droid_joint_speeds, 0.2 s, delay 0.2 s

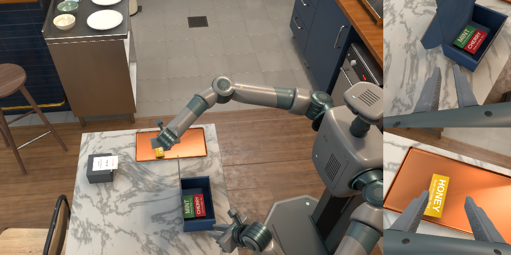R joints 99 25 -111 64 -104 100 125, 760 -376 84, -1 -59 -81, -100 -1 2, 69. L joints 65 40 -35 107 -99 91 -2, 668 171 203, 35 -53 -77, -83 -55 0, 24. Torso joints 622. Base. Camera 870 715 1439, -15 -64 -75, -97 23 -1

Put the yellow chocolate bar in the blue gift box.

[-0.01, 0.00, 0.01, -0.01, -0.01, 0.00, -0.01, 0.46, 0.00, 0.00, 0.00, 0.00, 0.00, 0.00, 0.00, 0.81, 0.000, 0.000, 0.000, 0.00]
